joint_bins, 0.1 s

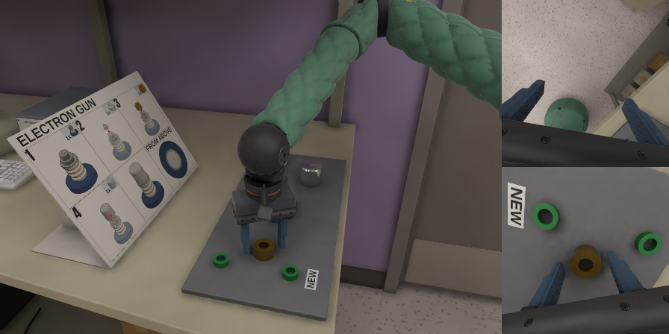R joints -47 109 35 129 91 -71 -46, 567 -402 37, -1 0 -100, 99 13 0, 60. L joints 90 13 -62 70 80 -116 55, 903 -25 314, 0 0 -100, 0 -100 0, 110. Torso joints 500. Camera 647 201 557, -8 -87 -49, -99 10 -2

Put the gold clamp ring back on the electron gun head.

127 128 127 128 127 129 128 139 128 128 128 128 128 128 128 255 128
